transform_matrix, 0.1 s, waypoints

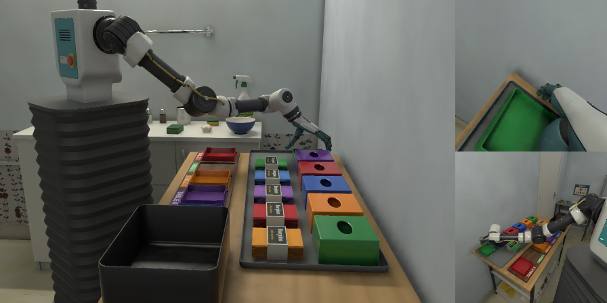R 567 -542 41, 0 0 -100, 65 -76 -1, 96, tips 15 -30 112, 21 123 113, 4 124 114, -13 125 110, -29 119 90. Base. Camera -764 -1433 486, 68 68 -28, 70 -71 -1
matrix: 0.759 0.651 -0.003 0.567 0.651 -0.759 0.005 -0.542 0.001 -0.006 -1.000 0.041; gripper: 0.096; thumb: 0.015 -0.030 0.112; index: 0.021 0.123 0.113; middle: 0.004 0.124 0.114; ring: -0.013 0.125 0.110; little: -0.029 0.119 0.090
base: 0.000 0.000 0.000

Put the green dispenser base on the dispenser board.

matrix: 0.760 0.650 0.004 0.566 0.650 -0.760 -0.003 -0.542 0.001 0.005 -1.000 0.023; little: -0.029 0.120 0.090
base: 0.001 0.000 0.000
